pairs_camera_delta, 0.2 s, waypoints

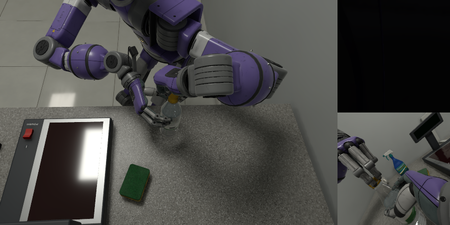R 3 -7 687, 93 34 16, -22 84 -49, 54, tips 16 12 125, 21 79 125, 4 82 125, -11 80 121. L 8 -44 617, -5 49 87, 69 65 -33, 19, tips 28 -28 124, 24 -65 125, 5 -58 124, -10 -43 56. Camera 1638, 6 -49 -87

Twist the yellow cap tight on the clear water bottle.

R: position x=+0 y=+2 z=+2 rotation rx=+0.1 ry=-0.5 rz=-0.7 grip=-15 thumb thumb_x=-4 thumb_y=+36 thumb_z=-9 index index_x=-1 index_y=-17 index_z=-2 middle middle_x=+0 middle_y=-10 middle_z=-1 ring ring_x=+0 ring_y=-4 ring_z=+0 | L: position x=+0 y=+0 z=+0 rotation rx=-0.1 ry=+0.5 rz=+0.7 grip=-15 thumb thumb_x=-5 thumb_y=-8 thumb_z=-2 index index_x=-1 index_y=+5 index_z=+0 middle middle_x=+0 middle_y=+2 middle_z=-1 ring ring_x=+0 ring_y=+0 ring_z=+0
